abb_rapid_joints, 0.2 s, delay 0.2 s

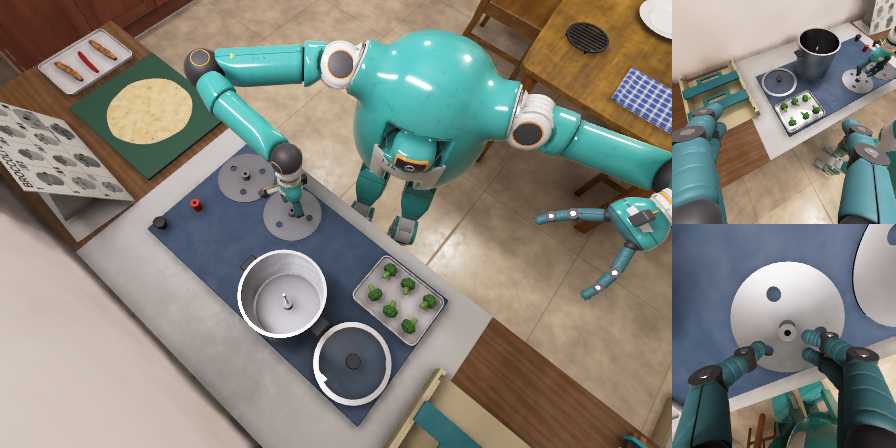R joints 65 85 -58 138 -96 82 23, 320 -268 79, 1 0 -100, -70 -72 -1, 39, tips 0 -28 145, 12 27 146, -12 28 147. L joints 28 91 34 112 121 -85 80, 386 311 421, 48 -56 -67, -78 -62 -3, 126, tips 0 75 145, 12 -74 147, -12 -74 147. Torso joints 466. Base. Camera 731 -32 1028, -39 -10 -92, -33 94 4
T_ROB_R: MoveAbsJ [64.7,85.5,-57.9,137.7,-95.8,81.6,22.9], vmax, fine, tool0;
T_ROB_R: g_MoveTo 39.0;
T_ROB_R: Set_thumb [0.0,-28.5,145.1];
T_ROB_R: Set_index [11.5,27.3,146.3];
T_ROB_R: Set_middle [-11.5,27.9,146.6];
T_ROB_L: MoveAbsJ [27.6,91.1,33.6,112.3,120.9,-84.9,80.3], vmax, fine, tool0;
T_ROB_L: g_MoveTo 126.1;
T_ROB_L: Set_thumb [0.0,75.2,145.4];
T_ROB_L: Set_index [11.5,-74.1,146.5];
T_ROB_L: Set_middle [-11.5,-74.1,146.5];
Set_torso [465.7];
Set_base [0.0,0.0,0.0];

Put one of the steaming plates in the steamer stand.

T_ROB_R: MoveAbsJ [61.1,84.4,-59.8,136.2,-100.7,79.1,22.0], vmax, fine, tool0;
T_ROB_R: g_MoveTo 39.4;
T_ROB_R: Set_thumb [0.0,-28.8,145.2];
T_ROB_R: Set_index [11.5,27.7,146.4];
T_ROB_R: Set_middle [-11.5,28.6,146.7];
Set_base [-0.3,0.0,0.0];
